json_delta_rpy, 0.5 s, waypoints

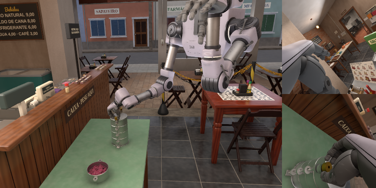R 422 -411 1023, -30 -10 -95, 33 -94 -1, 27, tips 15 26 124, 22 68 125, 5 68 125, -11 40 66, -27 38 59. L 566 291 1588, 57 5 -82, -82 -2 -57, 96, tips 15 12 123, 26 -105 124, 5 -106 125, -16 -106 122, -40 -102 103. Base. Camera 1082 676 1601, -60 -74 -31, -77 64 -3

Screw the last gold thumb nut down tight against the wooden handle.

{"right": {"position": {"x": -4.0, "y": 0.8, "z": -0.9}, "rotation": {"roll": 0.1, "pitch": -0.3, "yaw": 58.6}, "grip": 0.03, "thumb": {"thumb_x": 0.9, "thumb_y": 11.2, "thumb_z": -3.0}, "index": {"index_x": -0.1, "index_y": -4.7, "index_z": -0.5}, "middle": {"middle_x": 0.0, "middle_y": -5.1, "middle_z": -1.2}, "ring": {"ring_x": 0.0, "ring_y": 0.0, "ring_z": -3.5}, "little": {"little_x": 0.1, "little_y": 0.1, "little_z": -3.3}}, "left": {"position": {"x": -0.2, "y": -0.1, "z": 0.2}}}
